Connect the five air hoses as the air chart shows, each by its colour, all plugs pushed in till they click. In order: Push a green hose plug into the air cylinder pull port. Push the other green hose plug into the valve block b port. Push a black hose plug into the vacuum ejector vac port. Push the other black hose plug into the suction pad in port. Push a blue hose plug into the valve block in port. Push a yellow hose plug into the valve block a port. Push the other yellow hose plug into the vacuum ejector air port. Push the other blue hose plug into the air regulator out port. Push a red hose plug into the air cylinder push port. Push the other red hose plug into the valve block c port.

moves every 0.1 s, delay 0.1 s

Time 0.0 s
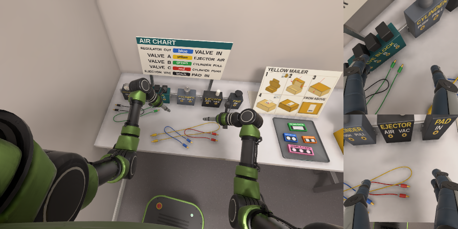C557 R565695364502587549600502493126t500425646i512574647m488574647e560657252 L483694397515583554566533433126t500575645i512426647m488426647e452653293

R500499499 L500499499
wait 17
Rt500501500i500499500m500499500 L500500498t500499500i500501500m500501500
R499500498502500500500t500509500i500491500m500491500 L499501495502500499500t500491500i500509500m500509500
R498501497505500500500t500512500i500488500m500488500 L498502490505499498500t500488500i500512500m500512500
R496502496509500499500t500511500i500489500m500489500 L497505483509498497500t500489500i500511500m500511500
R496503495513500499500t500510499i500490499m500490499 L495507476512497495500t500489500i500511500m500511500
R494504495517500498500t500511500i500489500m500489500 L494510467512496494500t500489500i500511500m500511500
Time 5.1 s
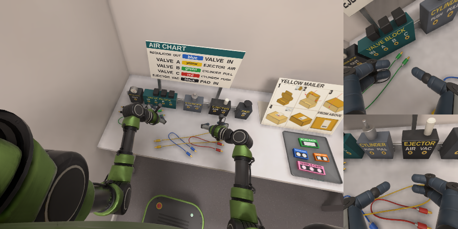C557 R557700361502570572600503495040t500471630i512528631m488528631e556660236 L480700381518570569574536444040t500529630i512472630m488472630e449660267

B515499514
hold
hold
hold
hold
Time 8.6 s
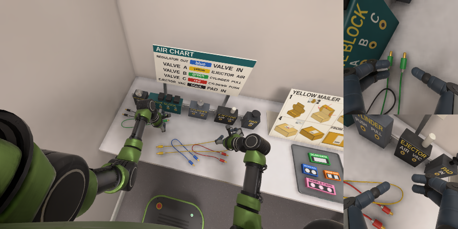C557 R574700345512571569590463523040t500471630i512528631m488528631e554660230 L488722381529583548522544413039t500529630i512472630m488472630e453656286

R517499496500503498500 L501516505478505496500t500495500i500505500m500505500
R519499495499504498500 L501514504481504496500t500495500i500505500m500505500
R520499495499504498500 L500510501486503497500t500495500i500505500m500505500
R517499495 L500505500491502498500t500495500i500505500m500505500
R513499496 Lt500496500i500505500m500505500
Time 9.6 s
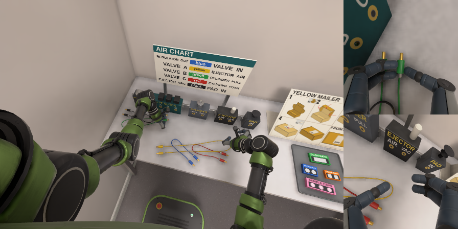C557 R584700343518572567590460518040t500471630i512528631m488528631e554660230 L489728384536591521518515403011t500514629i512487631m488486630e455646308

L501502497t500501500m500504501
L501497497t500492495i500507496m500505497
L502491496500500500500t500484488i500513492m500511493
L504480496502499500500t500478482i500517489m500515489
L507469494506497500500t500481485m500516489
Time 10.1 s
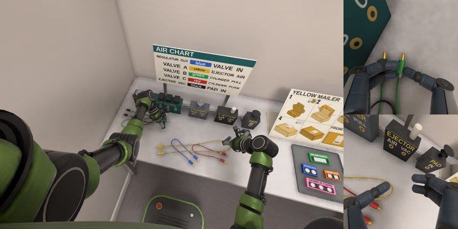C557 R584700343518572567590460518040t500471630i512528631m488528631e554660230 L489727383536591521518515403006t500511628i512488630m488488631e454647307

L510458491511494500500t500482487i500518488m500517489
L514450487515492499500i500519488
L518444484518490498500t500482488
L521442482519489497500
L524440481519488496500
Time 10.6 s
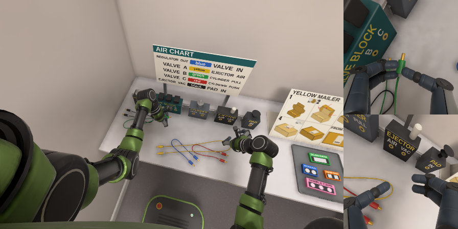C557 R584700343518572567590460518040t500471630i512528631m488528631e554660230 L493712380534587536525529408005t500510627i512488631m488488631e454654291

R500500500 L527439480517488494500
L530438478514489492500
L533438476510490490500t500483488i500519487m500517487
L535439475505492488500
L537442474500493487500
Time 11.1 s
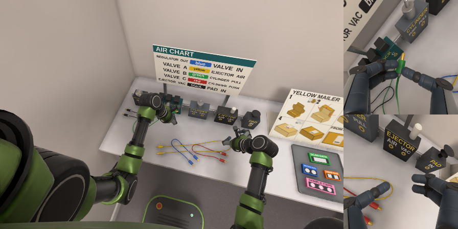C557 R584700343518572567590460518040t500471630i512528631m488528631e554660230 L503688373532574559541545421005t500510627i512488631m488487631e453659274

L539445473494494486500
L541448472490495486500
L543451472487497486500
L544455470485498486500t500483489m500518487
L546460469483498487500
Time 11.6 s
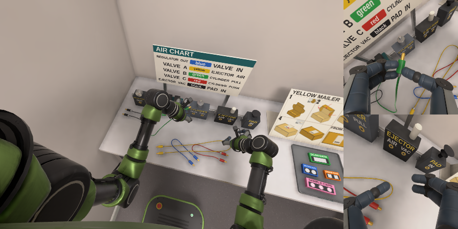C557 R584700343518572567590460518040t500471630i512528631m488528631e554660230 L519667363540572557555530422005t500510627i512488631m488487631e455659274

L549463467483498488500
L552468465484497490500
L554473463485497491500
L554479463487496493500
L551485465490496495500
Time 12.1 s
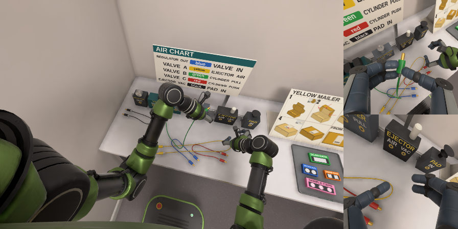C557 R584700343518572567590460518040t500471630i512528631m488528631e554660230 L539653350549576542561504421005t500510627i512488631m488488631e461657280

L543490470t500484490m500518486
L534496476497499498500
L519506487499499498500
L507517498500498498500
L496531507500495497500
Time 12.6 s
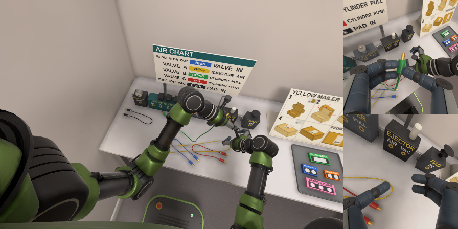C557 R584700343518572567590460518040t500471630i512528631m488528631e554660230 L555650339551578537564495423005t500510627i512488631m488488631e466656280

L490542513501492496500
L487551518501488493500
L486557520500486490500
L485560522499485488500
L484562523497484487500
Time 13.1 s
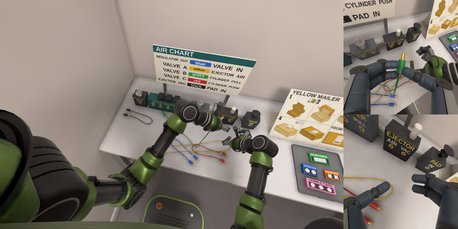C557 R584700343518572567590460518040t500471630i512528631m488528631e554660230 L553666344551574543572490431005t500510627i512488631m488488631e459658272

L485562525496484488500
L485562526495483491500t500484491i500519486m500518485
L487560528494482495500
L488558528494481500500
L491554528495480506500
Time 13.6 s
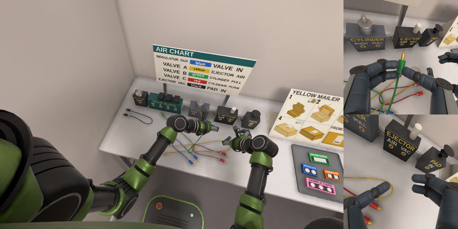C557 R584700343518572567590460518040t500471630i512528631m488528631e554660230 L548690355551570550582476449005t500510628i512488631m488488631e453660267

L493550528497480510500
L496546528498481513500
L498541528500482515500
L500534527500484515500
L501527525501487513500
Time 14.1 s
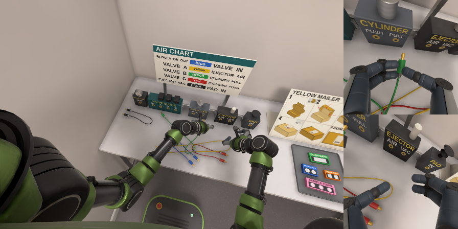C557 R584700343518572567590460518040t500471630i512528631m488528631e554660230 L545710366528578557595485473005t500510628i512488631m488488631e459658273

L502519521501491508500
L502513516
L501507510t500485492m500518484
hold
hold
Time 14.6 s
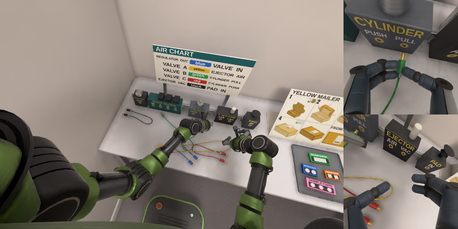C557 R584700343518572567590460518040t500471630i512528631m488528631e554660230 L545719374512579560599496485005t500510628i512488631m488488631e466656280

L500500500
hold
hold
L500498501496501502500
L500497503491501504500
L500496505488501505500
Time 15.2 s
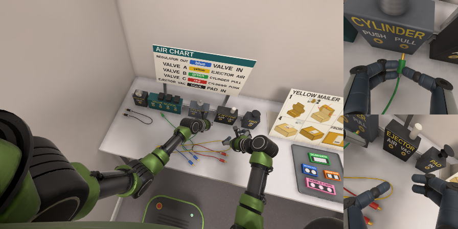C557 R584700343518572567590460518040t500471630i512528631m488528631e554660230 L546719375512580558599497485005t500510628i512488631m488488631e466656281

L500496506487501505500
L500496506489501504500
L500496505491501503500
L500497505
L500498505m500519483
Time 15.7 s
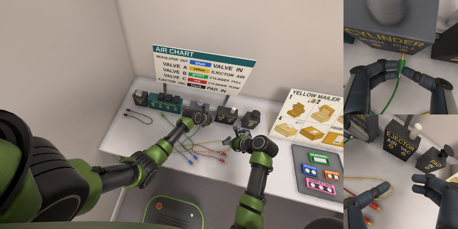C557 R584700343518572567590460518040t500471630i512528631m488528631e554660230 L546718377507589546599500484005t500511628i512488631m488488631e471652288

L500499505
L501499504
L501500504
L500501503
L500500503
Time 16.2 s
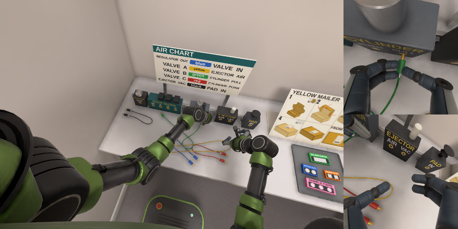C557 R584700343518572567590460518040t500471630i512528631m488528631e554660230 L546718379507589544599501483005t500511628i512488631m488488630e473651291

L500500502
hold
hold
Li500516490
hold
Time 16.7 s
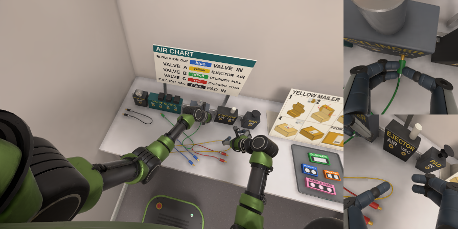C557 R584700343518572567590460518040t500471630i512528631m488528631e554660231 L547718380507589544599500484005t500511629i512490628m488488630e473651292

hold
L500500502
L501500504
L501499506499501500500i500516491m500519482
L502499508
L502498509
L502498509
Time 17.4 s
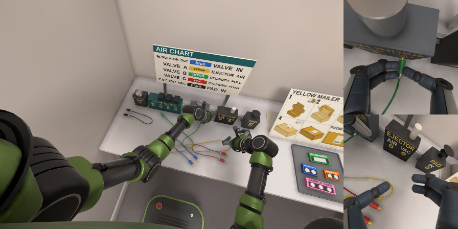C557 R584700343518572567590460518040t500471630i512528631m488528631e554660231 L547718382507590544599500483005t500511629i512490628m488488630e474650293

L502497511
L503497512
L501497513t500485493i500506499m500522482
L501497514
L501497514t500480484m500518491
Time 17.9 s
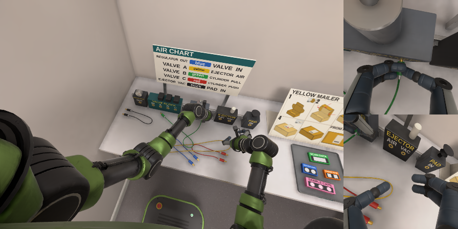C557 R584700344518572568590460518040t500471630i512528631m488528631e554660232 L547718384507590543598500482000t500510628i512501623m488487629e475649296

hold
Lt500479482i500505497m500518492
hold
hold
Lm500521489
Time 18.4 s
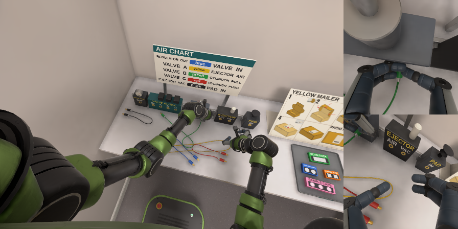C557 R584700344518572568590460518040t500471630i512528631m488528631e554660232 L548718385507590543598500482000t500509628i512501624m488486631e476648298

hold
hold
L500498504t500486490i500504499m500515493
L500499500t500496497i500501499m500505498
L500497498t500501500i500499500m500499500
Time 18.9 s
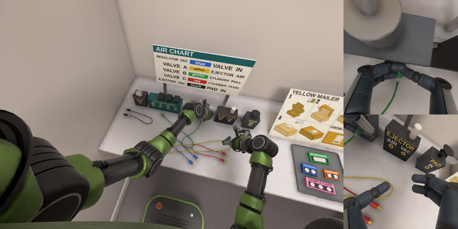C557 R584700344518572568590460518040t500471630i512528631m488528631e554660231 L548718385507590543598500482000t500508628i512501624m488486631e476648297

L499494497t500502500i500498500m500498500
L498486492499499500500t500504500i500496500m500496500
L497478487498498500500t500505500i500494501m500495500
L496475483496497500500t500510501i500484504m500492500
L496479482495496500500t500509501i500484505m500496499
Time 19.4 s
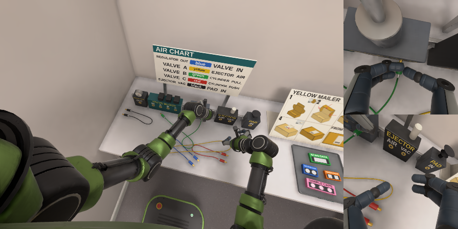C557 R584700343518572567590460518040t500471630i512528631m488528631e554660230 L547714381507590542599500484007t500513628i512496624m488482631e474650293

L497491488495497500500i500486505m500498500
L498503493496498501500t500504501
L499508498i500496502
Li500498501m500501500
hold
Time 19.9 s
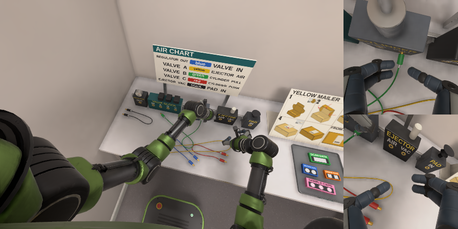C557 R584700343518572567590460518040t500471630i512528631m488528631e554660230 L547712378505592538599500487025t500522629i512480630m488478631e473651291

hold
hold
hold
hold
hold
L498499500
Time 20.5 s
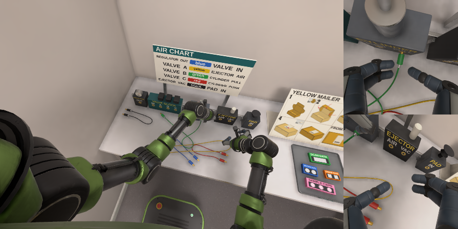C557 R584700343518572567590460518040t500471630i512528631m488528631e554660230 L547712378505593538599500487026t500522629i512480630m488479631e473651292

hold
hold
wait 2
L500506502499500499500t500495500i500505500m500505499
L501512505
L501516508t500495500m500505500
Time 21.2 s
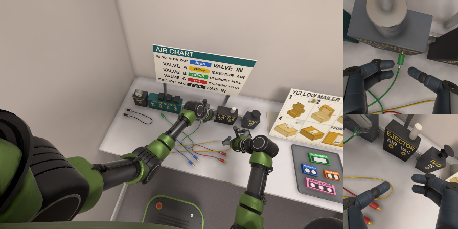C557 R584700343518572567590460518040t500471630i512528631m488528631e554660230 L546713378505593537599500487024t500521629i512480630m488480631e473651292

L502517508499500500500t500495500i500505500m500505500
L501514507t500495500i500505500m500505500
L501511504t500495500m500505500
Lt500495500i500505500m500505500
Lt500495500i500499500m500499501
